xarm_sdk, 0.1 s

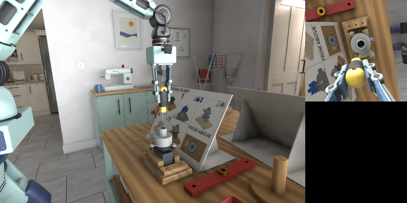R 574 -89 263, 0 0 -100, -100 -8 0, 31. Base. Camera 287 -657 374, 39 90 -20, 91 -40 -4
arm.set_servo_cartesian([574.5, -88.7, 263.5, 179.9, 0.0, -85.2])
arm.set_gripper_position(192)
base.move(0.0, 0.0, 0.0)

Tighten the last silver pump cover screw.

arm.set_servo_cartesian([574.4, -88.7, 262.0, 180.1, 0.1, -86.5])
arm.set_gripper_position(138)
base.move(-0.1, 0.1, 0.0)
